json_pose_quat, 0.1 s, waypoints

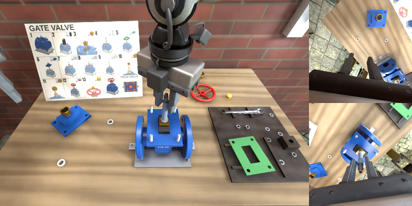R 342 -25 218, 0 0 -100, -59 -81 0, 25. L 300 284 274, 1 0 -100, 64 -77 0, 37. Base. Head 0 49. Camera 118 0 475, 66 0 -75, 0 -100 0
{"right": {"position": [0.342, -0.025, 0.218], "rotation": [0.000, 0.950, -0.312, -0.001], "gripper": 0.025}, "left": {"position": [0.300, 0.284, 0.274], "rotation": [0.000, 0.940, 0.341, 0.003], "gripper": 0.037}, "base": [0.000, 0.000, 0.000], "head": [0.000, 0.849]}

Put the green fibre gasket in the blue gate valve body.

{"right": {"position": [0.343, -0.025, 0.258], "rotation": [-0.001, 0.949, -0.315, -0.001]}, "left": {"position": [0.300, 0.283, 0.274], "rotation": [0.001, 0.940, 0.340, 0.001]}, "head": [-0.006, 0.848]}
